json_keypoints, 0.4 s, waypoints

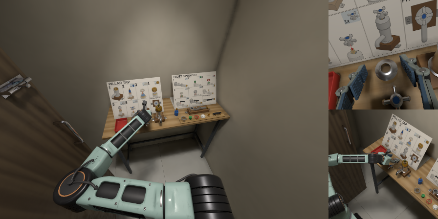R 634 153 72, 75 3 -66, 6 -100 1, 74. Base. Camera 2 118 672, 73 -15 -67, -20 -98 0
{"arm": {"points": [543.8, 149.0, 151.3, 631.4, 199.9, 71.7, 636.7, 106.2, 72.9]}, "base": [0.0, 0.0, 0.000]}

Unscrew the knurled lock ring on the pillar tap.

{"arm": {"points": [550.4, 133.4, 258.4, 609.7, 187.3, 157.4, 626.8, 95.1, 162.0]}, "base": [0.1, 0.1, 0.000]}
